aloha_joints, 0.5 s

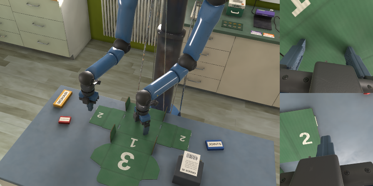R joints 13 5 89 0 -95 -13, 457 -304 43, 0 0 -100, 0 -100 0, 0. L joints -30 15 72 0 -87 -16, 461 -3 15, 0 0 -100, -71 -70 0, 89. Torso joints 770. Base. Camera 1298 213 1133, -68 -19 -71, -31 95 4
[-0.518, 0.256, 1.253, 0.000, -1.513, -0.273, 0.95, 0.228, 0.094, 1.554, -0.002, -1.651, -0.225, 0.00, 0.770, 0.000, 0.000, 0.000]

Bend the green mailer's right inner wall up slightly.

[-0.519, 0.263, 1.202, 0.000, -1.469, -0.273, 0.95, 0.203, 0.105, 1.439, -0.002, -1.549, -0.191, 0.00, 0.769, 0.000, 0.000, 0.000]
